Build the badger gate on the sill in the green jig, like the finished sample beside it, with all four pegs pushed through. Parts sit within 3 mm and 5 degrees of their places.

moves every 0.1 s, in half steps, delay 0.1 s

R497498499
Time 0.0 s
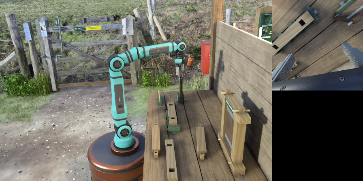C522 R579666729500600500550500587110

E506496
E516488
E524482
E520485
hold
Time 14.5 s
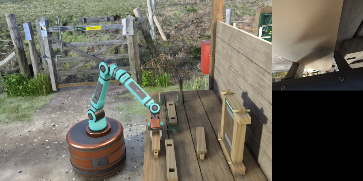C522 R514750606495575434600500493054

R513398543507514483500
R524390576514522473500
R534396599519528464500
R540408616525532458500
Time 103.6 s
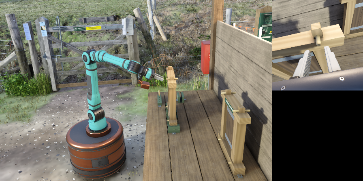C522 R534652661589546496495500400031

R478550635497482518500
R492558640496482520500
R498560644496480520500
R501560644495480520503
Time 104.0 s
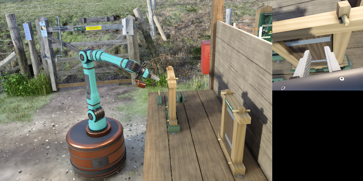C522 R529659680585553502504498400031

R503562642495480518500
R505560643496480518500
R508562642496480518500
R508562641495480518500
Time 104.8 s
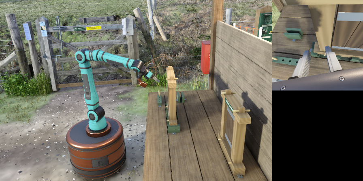C522 R532679724571569515524495403034

R507562639495478517500
R507562640497478518500
R508562638496480518500
R508564638496480518500
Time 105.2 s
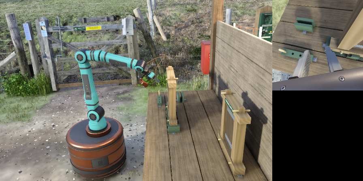C522 R533689745562576520535496406034

R506562639495480517500
R507564638495480515500
R507564636495480515500
R507568633495482515500
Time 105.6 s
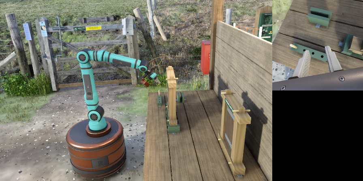C522 R535699767553582524545497411034

R507572631496482516500
R507574628496482516500
R507578616496484514500
R506578599495486511500
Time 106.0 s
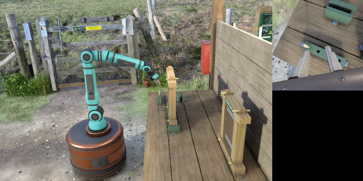C522 R536711787543586526553498415034

R504572570497490508500
R502562543
R501548520
R500534507
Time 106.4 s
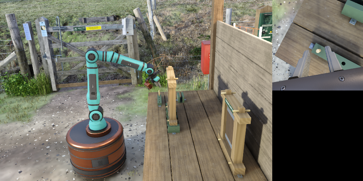C522 R538723801537589526559500419034

hold
hold
hold
R498498499
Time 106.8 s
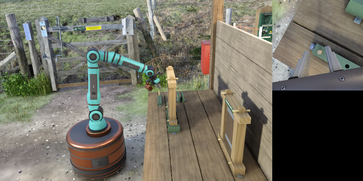C522 R538727802537589527559500419034

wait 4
R498496496
hold
hold
hold
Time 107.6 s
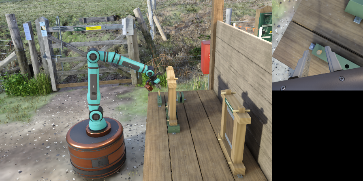C522 R538727801537589527559500419034

hold
R497512500
R499526502
R500534503
R502534501
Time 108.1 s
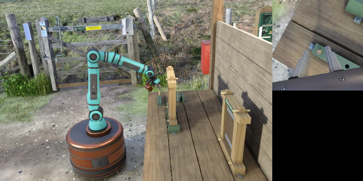C522 R538729801537589527559500419034

R500528500
R500522500500500500465
hold
hold
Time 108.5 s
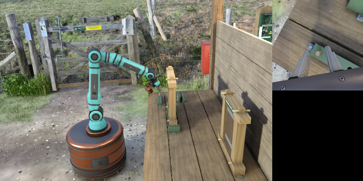C522 R538734801537589527559500419031

hold
R497496500
R497478500
R497454500
R497424498
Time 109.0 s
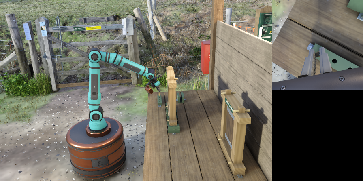C522 R538734802537589527559500419010

R496402492498496496500
R491388469488482486500
R483384443477466473500
R478386414465450463500
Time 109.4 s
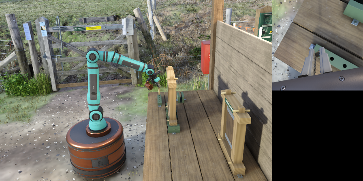C522 R538722800537589526561498421010

R472392397457440455500
R471398387450434451500
R469402381446432449500
R469402380443434450500
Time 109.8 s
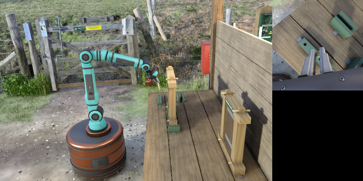C522 R535705786549584522578469445010

R468402378439436449500
R468402379436438451500
R467404378432438451500
R466404380431442453500
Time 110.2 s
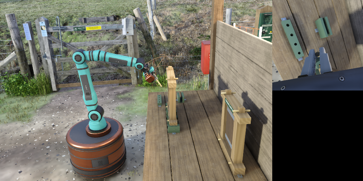C522 R530690768564575517577437489010

R468406382429444455500
R469406386429448456500
R471408389429450456500
R473408392427452457500
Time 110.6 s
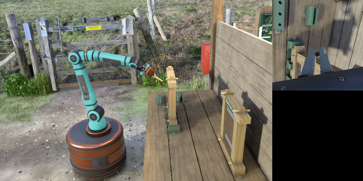C522 R526676749576564514556425536010

R475410390426454459500
R484412396426458460500
R494418404432462463500
R509432423443470469500
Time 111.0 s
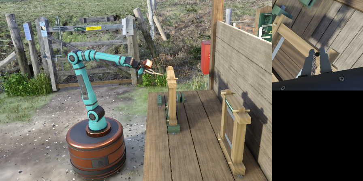C522 R522662732585551512526438574010

R522454445460480479500
R530472469478488487500
R527488485
R520494494
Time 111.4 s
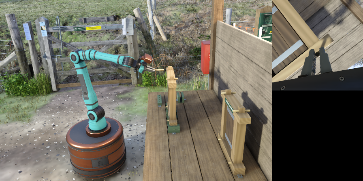C522 R524654722590542513508456590010

hold
hold
hold
hold
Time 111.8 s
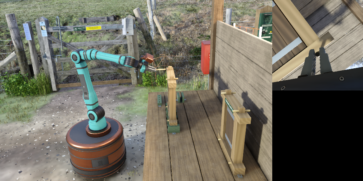C522 R527653721590541513506458590010

hold
hold
R498498502
R498500504
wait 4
